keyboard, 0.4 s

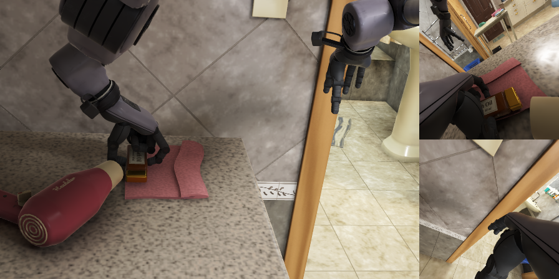R 299 400 1051, 0 100 0, 14 0 99, 96, tips 15 -12 123, 26 105 124, 5 106 125, -16 106 122, -40 102 103. L -98 497 871, 0 100 0, -95 0 -32, 20, tips 15 -22 109, 23 -71 109, 5 -44 68, -11 -40 60, -27 -38 55. Camera 506, 4 44 90, 100 -8 0

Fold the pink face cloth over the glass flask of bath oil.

L> f3 s1 x15 thumb -1 7 3 index 1 -7 4 middle 0 -1 -3 ring 0 -1 -2 little 0 -1 -2
